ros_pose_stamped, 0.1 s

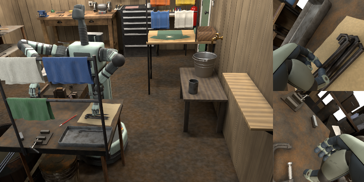R 426 -263 885, -1 0 -100, 100 -1 -1, 39, tips 12 13 104, 18 65 105, 3 65 105, -11 65 102. L 415 194 746, 0 1 -100, -100 -2 0, 0, tips 15 -30 90, 16 -47 91, 6 -38 54, -8 -36 48. Base. Camera 1741 892 1724, -85 -24 -47, -25 97 -4
right_pose: {position: {x: 0.4260, y: -0.2630, z: 0.8848}, orientation: {x: -0.709, y: -0.705, z: 0.003, w: 0.003}}
right_gripper: {position: 0.0395}
right_thumb: {thumb_x: 0.0120, thumb_y: 0.0133, thumb_z: 0.1043}
right_index: {index_x: 0.0179, index_y: 0.0654, index_z: 0.1050}
right_middle: {middle_x: 0.0028, middle_y: 0.0653, middle_z: 0.1052}
right_ring: {ring_x: -0.0110, ring_y: 0.0655, ring_z: 0.1019}
left_pose: {position: {x: 0.4151, y: 0.1942, z: 0.7464}, orientation: {x: -0.715, y: 0.699, z: 0.004, w: 0.003}}
left_gripper: {position: 0.0000}
left_thumb: {thumb_x: 0.0152, thumb_y: -0.0299, thumb_z: 0.0901}
left_index: {index_x: 0.0159, index_y: -0.0469, index_z: 0.0913}
left_middle: {middle_x: 0.0056, middle_y: -0.0377, middle_z: 0.0544}
left_ring: {ring_x: -0.0083, ring_y: -0.0358, ring_z: 0.0479}
base: {forward: 0.0000, left: 0.0000, turn_left: 0.000}

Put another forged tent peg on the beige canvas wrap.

right_pose: {position: {x: 0.4261, y: -0.2632, z: 0.8847}, orientation: {x: -0.709, y: -0.705, z: 0.003, w: 0.004}}
right_gripper: {position: 0.0396}
right_thumb: {thumb_x: 0.0121, thumb_y: 0.0131, thumb_z: 0.1043}
right_index: {index_x: 0.0179, index_y: 0.0648, index_z: 0.1050}
right_middle: {middle_x: 0.0029, middle_y: 0.0651, middle_z: 0.1045}
right_ring: {ring_x: -0.0109, ring_y: 0.0657, ring_z: 0.1019}
left_pose: {position: {x: 0.4145, y: 0.1964, z: 0.7407}, orientation: {x: -0.715, y: 0.699, z: 0.004, w: 0.003}}
left_thumb: {thumb_x: 0.0146, thumb_y: -0.0334, thumb_z: 0.0881}
left_index: {index_x: 0.0165, index_y: -0.0432, index_z: 0.0893}
left_middle: {middle_x: 0.0055, middle_y: -0.0372, middle_z: 0.0547}
base: {forward: -0.0001, left: 0.0000, turn_left: 0.000}
